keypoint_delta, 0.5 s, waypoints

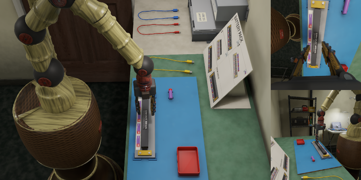R -29 1206 975, -1 100 1, 100 1 9, 48. Camera 1320, -5 74 67, 100 6 0

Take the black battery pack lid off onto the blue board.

R496517497500499507500499491
